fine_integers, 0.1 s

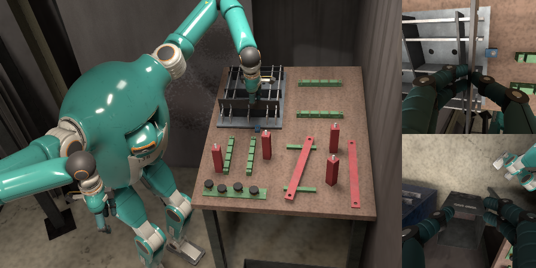R 310 -322 258, 0 0 -100, -68 73 0, 39, tips 0 -29 146, 12 27 147, -12 27 147. L 286 427 132, -9 16 -98, 40 -90 -18, 0, tips 0 10 145, 12 -6 145, -12 -6 145. Base. Camera 1088 -628 1267, -53 49 -69, 77 63 -14
30975,-32160,25839,-11449,29244,-49,3908,0,-2881,14557,1151,2736,14674,-1152,2737,14674,28582,42653,13216,-29011,-6190,795,0,0,952,14480,1152,-596,14518,-1151,-596,14522,0,0,0

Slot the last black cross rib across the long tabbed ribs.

30978,-32190,25825,-11451,29246,-50,3945,0,-2921,14583,1152,2773,14682,-1152,2773,14682,28253,42673,11782,-28922,-6662,1034,0,0,-2233,12292,1151,1688,13254,-1151,1421,13341,-1,-2,0
